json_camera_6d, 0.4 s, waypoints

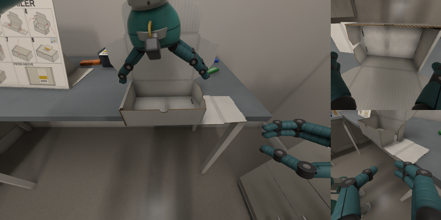R 231 67 241, -73 -6 68, 58 -57 57, 37, tips 0 -27 146, 12 27 146, -12 26 146. L -5 -76 282, 13 55 83, -99 8 11, 126, tips 0 102 126, 12 -101 130, -12 -102 129. Base. Head 0 45. Camera 1018, 0 -71 -71
{"right": {"position": [0.231, 0.067, 0.241], "rotation": [-0.358, -0.816, -0.453, 0.583, -0.575, 0.575], "gripper": 0.037, "thumb": [0.000, -0.027, 0.146], "index": [0.012, 0.027, 0.146], "middle": [-0.012, 0.026, 0.146]}, "left": {"position": [-0.005, -0.076, 0.282], "rotation": [0.005, 0.835, -0.551, -0.991, 0.075, 0.106], "gripper": 0.126, "thumb": [0.000, 0.102, 0.126], "index": [0.012, -0.101, 0.130], "middle": [-0.012, -0.102, 0.129]}, "base": [0.000, 0.000, 0.000], "head": [-0.001, 0.783]}

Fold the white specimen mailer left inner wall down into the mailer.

{"right": {"position": [0.231, 0.067, 0.241], "rotation": [-0.358, -0.816, -0.453, 0.583, -0.574, 0.575], "gripper": 0.037, "thumb": [0.000, -0.028, 0.146], "index": [0.012, 0.027, 0.146], "middle": [-0.012, 0.025, 0.145]}, "left": {"position": [0.053, -0.070, 0.292], "rotation": [0.000, 0.777, -0.630, -0.978, 0.130, 0.161], "gripper": 0.126, "thumb": [0.000, 0.102, 0.125], "index": [0.012, -0.102, 0.128], "middle": [-0.012, -0.102, 0.128]}, "base": [0.000, 0.000, 0.000], "head": [-0.001, 0.782]}
